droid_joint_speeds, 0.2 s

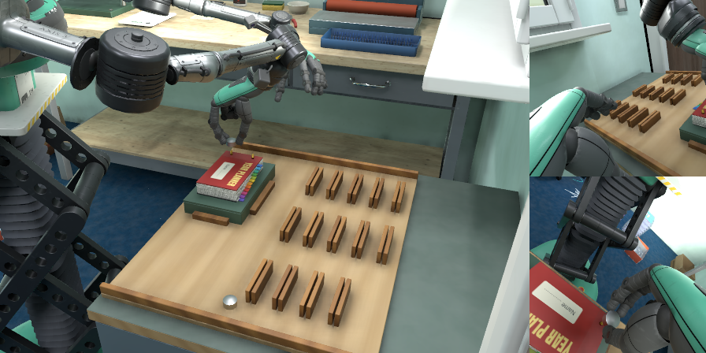R joints 75 17 -83 66 109 -99 -112, 428 -31 107, -3 2 -100, -95 32 3, 16, tips 15 30 125, 24 61 125, 6 61 125, -10 41 62, -22 40 56. L joints 62 39 -67 57 141 -60 -64, 573 129 137, -14 -61 -78, -55 71 -45, 96, tips 15 12 123, 21 -106 124, 4 -106 125, -13 -107 122, -28 -104 102. Torso joints 324. Base. Camera 446 -974 580, 5 86 -52, 100 -6 0

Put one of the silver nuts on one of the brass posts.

[-0.06, 0.14, -0.01, 0.27, -0.14, 0.22, 0.02, 0.99, -0.003, 0.005, -0.001, -0.001, -0.012, -0.007, 0.000, -0.005, 0.000, 0.000, 0.000, 0.000, -0.003, 0.000, 0.006, 0.00, 0.00, 0.00, 0.00, 0.00, 0.00, 0.00, 0.00, 0.000, 0.000, 0.000, 0.000, 0.000, 0.000, 0.000, 0.000, 0.000, 0.000, 0.000, 0.000, 0.000, 0.000, 0.000, 0.000, 0.000, 0.000, 0.00]
